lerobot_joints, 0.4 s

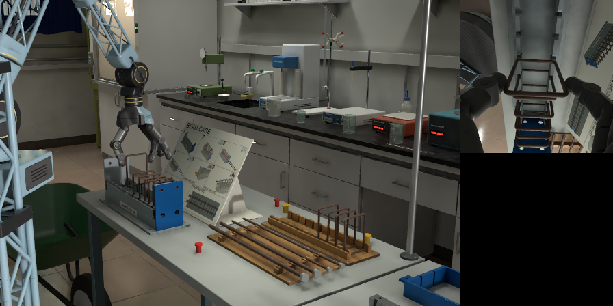R joints 15 27 -9 121 5 33 19, 556 -222 177, -2 -2 -100, 68 -73 0, 76, tips 0 -51 176, 30 103 172, 0 48 178, -30 103 172. Torso joints 608. Base. Camera -1214 -827 621, 96 16 -23, 16 -99 0
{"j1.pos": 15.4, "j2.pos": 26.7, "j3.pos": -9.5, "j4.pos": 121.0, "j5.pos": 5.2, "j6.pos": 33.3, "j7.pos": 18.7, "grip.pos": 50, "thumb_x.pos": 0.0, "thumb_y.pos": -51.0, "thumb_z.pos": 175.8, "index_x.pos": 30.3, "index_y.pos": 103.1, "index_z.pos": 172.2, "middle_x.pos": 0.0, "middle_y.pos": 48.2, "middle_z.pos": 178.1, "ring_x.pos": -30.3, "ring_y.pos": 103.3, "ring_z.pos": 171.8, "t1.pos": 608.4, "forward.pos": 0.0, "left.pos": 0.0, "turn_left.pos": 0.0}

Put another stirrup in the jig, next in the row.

{"j1.pos": 15.4, "j2.pos": 29.5, "j3.pos": -9.2, "j4.pos": 121.5, "j5.pos": 5.5, "j6.pos": 29.7, "j7.pos": 18.7, "grip.pos": 40, "thumb_x.pos": 0.0, "thumb_y.pos": -46.3, "thumb_z.pos": 175.7, "index_x.pos": 30.3, "index_y.pos": 105.5, "index_z.pos": 170.7, "middle_x.pos": 0.0, "middle_y.pos": 42.7, "middle_z.pos": 178.1, "ring_x.pos": -30.3, "ring_y.pos": 105.8, "ring_z.pos": 170.8, "t1.pos": 608.4, "forward.pos": 0.0, "left.pos": 0.0, "turn_left.pos": 0.0}
